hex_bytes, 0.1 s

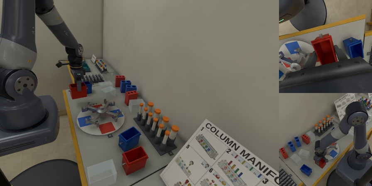R -317 435 735, 0 100 0, -56 0 83, 59. Base. Camera 1363, 7 50 86, 99 -15 0

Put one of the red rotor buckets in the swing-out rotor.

77674E7BF800800815846800800800
